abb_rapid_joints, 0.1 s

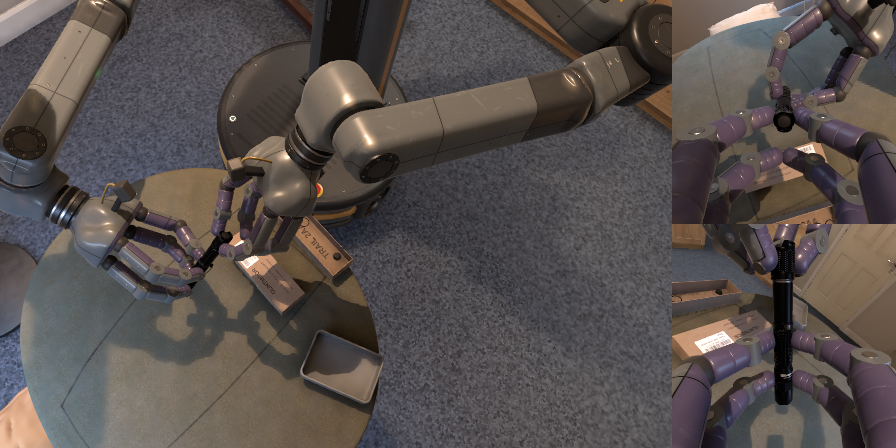R joints 50 -11 -34 51 85 -80 -18, 647 293 101, -31 88 -37, 74 46 49, 11, tips 23 -15 175, 22 15 175, -22 16 175, -22 -18 175. L joints -35 76 33 125 -110 59 -86, 572 320 164, 59 -14 -80, -39 -91 -13, 15, tips 22 17 176, 22 -18 176, -22 -9 172, -22 7 172. Torso joints 537. Camera 731 563 894, -35 -19 -92, -67 74 10
T_ROB_R: MoveAbsJ [49.6,-11.2,-34.1,51.5,84.9,-79.9,-17.7], vmax, fine, tool0;
T_ROB_R: g_MoveTo 11.4;
T_ROB_R: Set_thumb [22.5,-15.5,175.5];
T_ROB_R: Set_index [22.1,15.2,174.7];
T_ROB_R: Set_middle [-22.1,15.8,174.8];
T_ROB_R: Set_ring [-22.1,-17.9,175.0];
T_ROB_L: MoveAbsJ [-34.5,76.0,33.3,125.2,-110.1,58.8,-86.4], vmax, fine, tool0;
T_ROB_L: g_MoveTo 15.5;
T_ROB_L: Set_thumb [22.1,17.0,175.8];
T_ROB_L: Set_index [22.1,-17.7,176.0];
T_ROB_L: Set_middle [-22.1,-8.9,172.2];
T_ROB_L: Set_ring [-22.1,7.3,172.4];
Set_torso [537.4];

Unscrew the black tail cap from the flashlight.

T_ROB_R: MoveAbsJ [49.7,-11.2,-34.1,51.5,84.9,-79.9,-17.5], vmax, fine, tool0;
T_ROB_R: g_MoveTo 0.1;
T_ROB_R: Set_thumb [22.1,8.4,164.1];
T_ROB_R: Set_index [21.1,-19.9,155.6];
T_ROB_R: Set_middle [-23.1,-22.2,152.8];
T_ROB_R: Set_ring [-23.1,17.0,157.0];
T_ROB_L: MoveAbsJ [-32.3,76.4,31.0,126.0,-111.0,59.2,-61.9], vmax, fine, tool0;
T_ROB_L: g_MoveTo 0.5;
T_ROB_L: Set_thumb [22.1,9.5,172.9];
T_ROB_L: Set_index [22.1,-6.1,172.0];
T_ROB_L: Set_middle [-22.1,-8.2,172.6];
T_ROB_L: Set_ring [-22.1,6.3,172.4];
